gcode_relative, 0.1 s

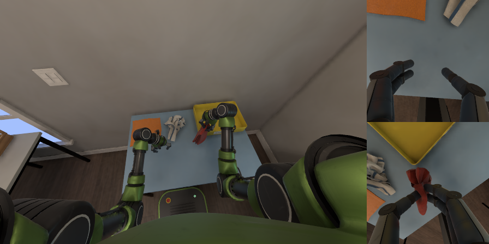R 489 -219 1019, -1 -2 -100, -64 -77 3, 2, tips 0 -19 144, 12 0 145, -12 0 145. L 432 92 910, 0 0 -100, 0 -100 0, 55, tips 0 37 146, 12 -36 147, -12 -36 147. Base. Head -8 56. Camera 104 -9 1705, 55 -8 -83, -14 -99 0

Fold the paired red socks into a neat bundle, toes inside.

T1 G91 G1 X-9.2 Y-11.7 Z-12.9 A0.0 B0.0 C0.0 S0.0
